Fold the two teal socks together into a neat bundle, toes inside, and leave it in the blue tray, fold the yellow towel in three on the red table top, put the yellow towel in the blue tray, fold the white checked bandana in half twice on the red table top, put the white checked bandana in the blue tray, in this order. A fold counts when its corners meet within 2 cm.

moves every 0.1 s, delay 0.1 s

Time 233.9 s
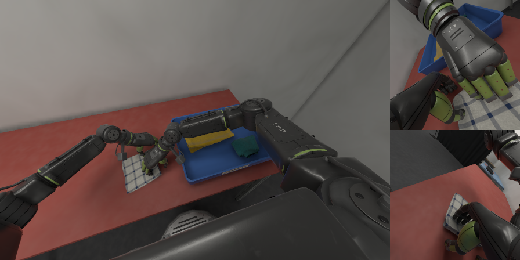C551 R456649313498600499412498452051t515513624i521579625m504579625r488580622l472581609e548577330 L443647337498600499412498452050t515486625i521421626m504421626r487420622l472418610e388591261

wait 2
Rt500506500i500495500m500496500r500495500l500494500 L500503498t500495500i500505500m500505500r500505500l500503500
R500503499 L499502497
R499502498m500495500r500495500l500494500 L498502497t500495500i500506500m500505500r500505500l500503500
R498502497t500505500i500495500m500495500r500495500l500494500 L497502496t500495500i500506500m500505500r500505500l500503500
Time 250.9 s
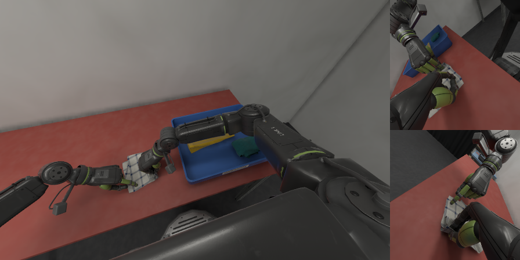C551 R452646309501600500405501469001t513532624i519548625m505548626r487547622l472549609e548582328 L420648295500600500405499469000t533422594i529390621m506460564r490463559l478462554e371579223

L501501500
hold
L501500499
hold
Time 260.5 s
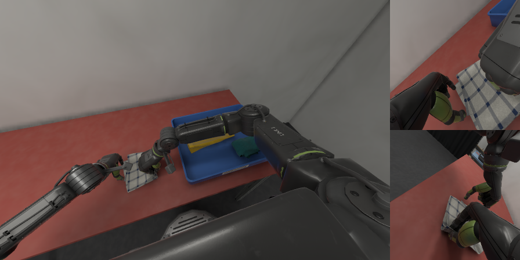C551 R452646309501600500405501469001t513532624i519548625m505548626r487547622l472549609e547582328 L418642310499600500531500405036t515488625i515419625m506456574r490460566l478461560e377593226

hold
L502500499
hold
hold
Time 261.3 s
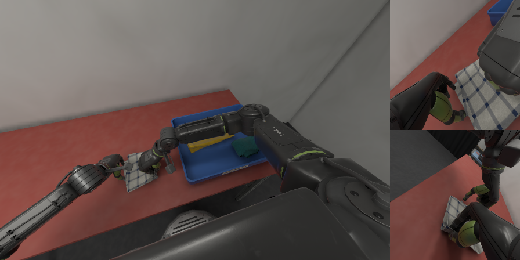C551 R452646309501600500405501469001t513532624i519548625m505548626r487547622l472549609e547582328 L419645311500600500531500405036t515488625i515419625m506456574r490460566l478461560e378594226

L501509501
L501505500
hold
hold
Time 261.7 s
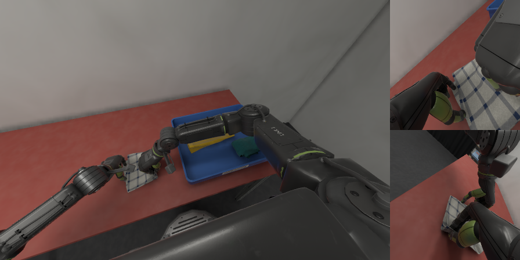C551 R452646309501600500405501469001t513532624i519548625m505548626r487547622l472549609e547582328 L419648312500600500531500405036t515488625i515419625m506456574r490460566l478461560e379595226

hold
L501499499
L501501499
L501502499
L501502499
hold
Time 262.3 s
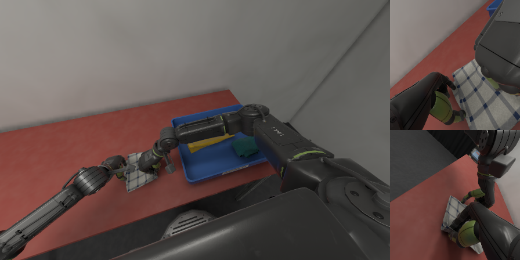C551 R452646309501600500405501469001t513532624i519548625m505548626r487547622l472549609e547582328 L419648312500600501531501405036t515488625i515419625m506456574r490460566l478461560e379595226

Li500499500
hold
Lt499500500
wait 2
Lt500509500i500489500
L502502498t500511500i500487500
L502501497t500511499i500487499
L502501496t500507499i500491499
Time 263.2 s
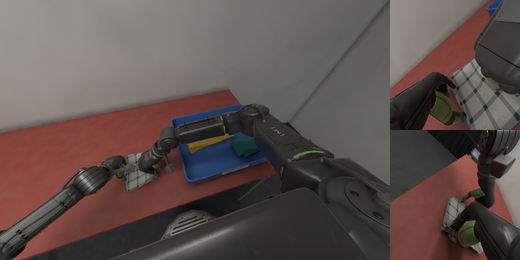C551 R452646309501600500405501469001t513532624i519548625m505548626r487547622l472549609e547582328 L419648312500600501531501405047t515496625i515410626m506456574r490460566l478461560e379596226

hold
L502501497t500496501i500504501l501500499
L502501496t501489501i501513501m500500498r500500498l501499498
L502501496t501482501i501520501m500500497r500500497l501500497
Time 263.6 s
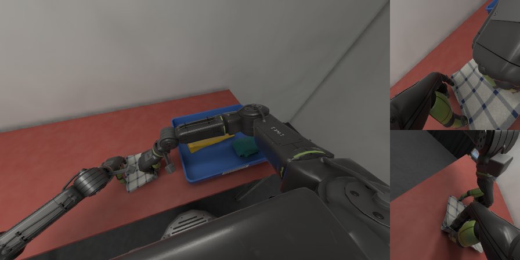C551 R452646309501600500405501469001t513532624i519548625m505548626r487547622l472549609e547582328 L419648311500600501530501405052t514498624i515406625m506456574r490460566l479461559e379595225

L501502497t501479499i501522499m500500497r500500497
Lt501485499i501515499m500500497r500500497l501500497
Lt501489498i501511498m500500497r500500497
Li500506499m500500497r500500497l501500498
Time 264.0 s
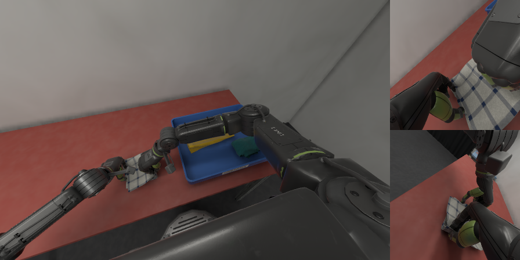C551 R452646309501600500405501469001t513532624i519548625m505548626r487547622l472549609e547582328 L419648310500600501530501405021t515478624i516428625m506456570r490460562l479461556e379595225

L501502498t500497500i500503500m500500497r500500497l500500498
Lt499500501i499500501m500500497r500499498
Ll500499499
Lm500500501r500499501l500499501
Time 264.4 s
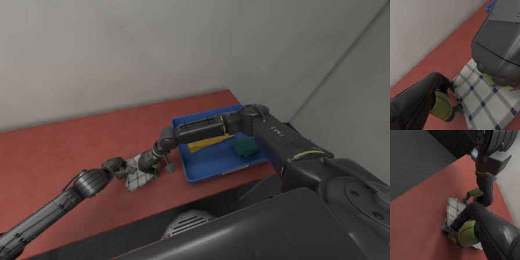C551 R452646309501600500405501469001t513532624i519548625m505548626r487547622l472549609e547582328 L419648310500600501530501405016t515474624i516431625m506456566r490460559l479461554e379595225

Lm500500503r500499502l500500502
Lm500500504r500500503
Ll500501502
Lm500500502r500500502l500500502
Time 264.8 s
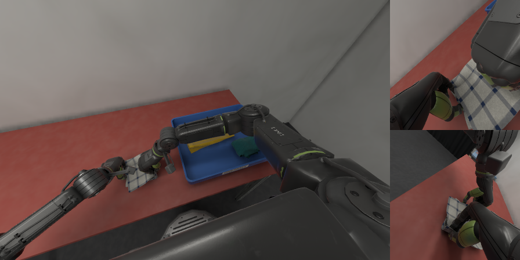C551 R452646309501600500405501469001t513532624i519548625m505548626r487547622l472549609e547582328 L419648310500600501530501405015t515474624i515431625m506456570r490459562l478461556e379595225

Lm500500502r500500502
hold
Ll501500501
Lt500502500i500498500m500500501r500500501
Lt500507501i500494501m500500502r500500501l500500501
Lt500512501i500489501r500500502l500500501
Lt500513501i499488501m500500502l500500501
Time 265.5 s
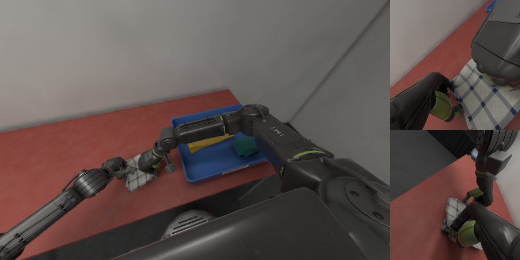C551 R452646309501600500405501469001t513532624i519548625m505548626r487547622l472549609e547582328 L419648310500600501530501405022t515479625i516428625m507457573r490459565l479460558e379595225

Lt500511500i499488500
Lt501508499i500491500l500501501
Lt501506499i500493500
hold
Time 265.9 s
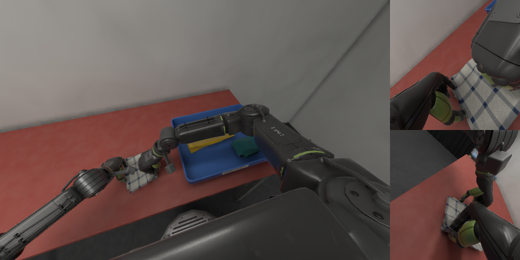C551 R452646309501600500405501469001t513532624i519548625m505548626r487547622l472549609e547582328 L419648310500600501530501405039t515490624i515417625m507457574r490459566l478461560e379595225

hold
Lt500497500i501500500
Lt500489500i501509500m500500499r500500499l501499499
Lt500481499i501516499m500500497r500500497l501500497
Lt501478497i502521497l501500497
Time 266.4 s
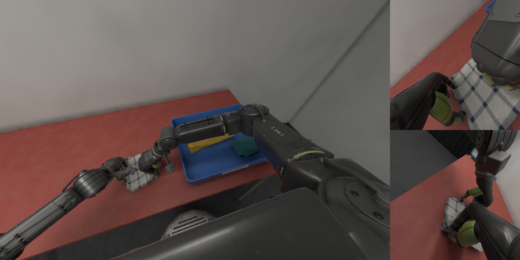C551 R452646309501600500405501469001t513532624i519548625m505548626r487547622l472549609e547582328 L419648310500600501531501405033t515486624i515419625m507457574r490459565l479461559e379595225

Lt501485498i501515498m500500497r500500497l501500497
Lt500494499m500500497r500500497l501500497
Lt500500501i500501501m500500497
Lt500502501i500498501m500500497r499500497l500500498
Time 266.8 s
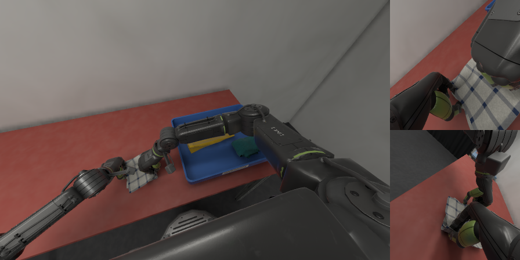C551 R452646309501600500405501469001t513532624i519548625m505548626r487547622l472549609e547582328 L419649310500600501531501405007t516469622i516436623m507457569r491460561l480461555e379595225

L501499498t500503501i499497501m500500497r499499498l500499499
L500496499499500500500m500499499l499499500
L499493500i499498501m500500501r500499501l500499501
L499491500499500500500t500501501i500499501m500500503r500500502l500500502
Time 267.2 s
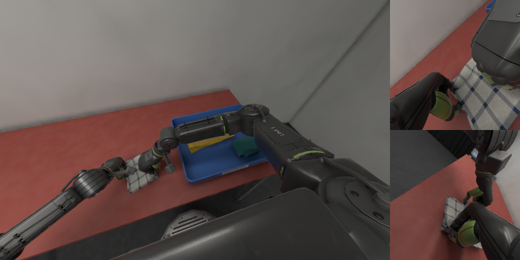C551 R452646309501600500405501469001t513532624i519548625m505548626r487547622l472549609e547582328 L419648310500600500531500405012t516472623i515433624m507456567r490459559l479460554e379595225

L499487500t500502501i500499501m500500503r500500503
L499483500m500500503l500501502
L499482499t500507500i500495500r500500502l500500502
L500484499t500515500i500487500m500500502r500500502l500500502
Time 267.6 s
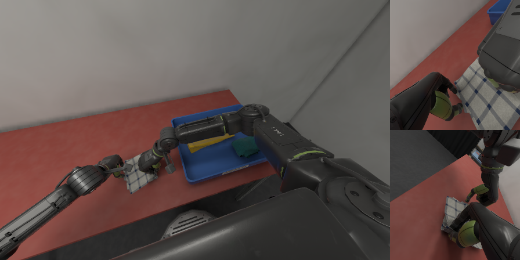C551 R452646309501600500405501469001t513532624i519548625m505548626r487547622l472549609e547582328 L418642310500600499531499405014t515473624i515431625m507456570r490459562l478461556e377592226

L500489499m500500502r500500502
Lm500500503r500500502l500500502
hold
Lr500501501l501500501
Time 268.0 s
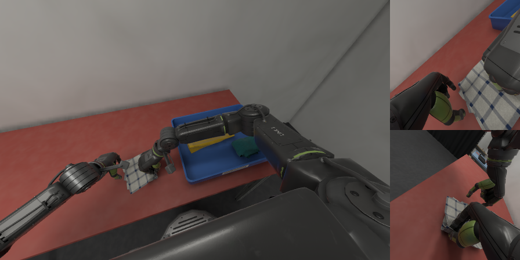C551 R452646309501600500405501469001t513532624i519548625m505548626r487547622l472549609e547582328 L418639310500600499530499405035t515487624i515419625m507457573r490459565l478460559e377591226

L501498500r500501501
L501497501
L501497501
Ll500501500
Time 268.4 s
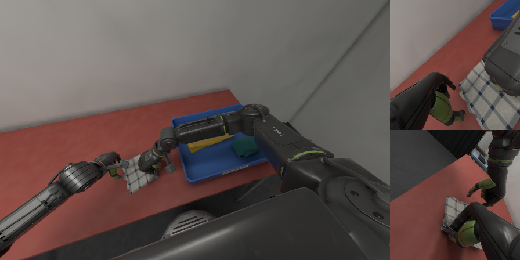C551 R452646309501600500405501469001t513532624i519548625m505548626r487547622l472549609e547582328 L418638310500600499530499405035t515488624i515419625m507456574r490460566l479460559e377591226

hold
hold
L501500498497500499500
L502501497493500498500
L502502497491500497500
